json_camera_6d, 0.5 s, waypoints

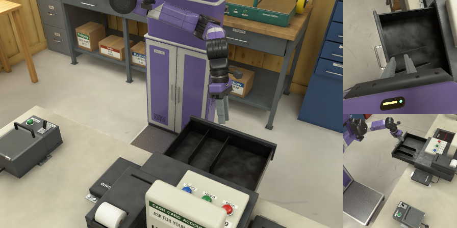R 195 19 1230, 13 95 29, -50 31 -81, 28. Camera 923, 2 -79 -62
{"arm": {"position": [0.195, 0.019, 1.230], "rotation": [0.857, 0.035, -0.514, -0.497, 0.315, -0.808], "gripper": 0.028}}

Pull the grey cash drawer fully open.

{"arm": {"position": [0.231, -0.007, 1.295], "rotation": [0.875, 0.054, -0.481, -0.471, 0.329, -0.818], "gripper": 0.028}}
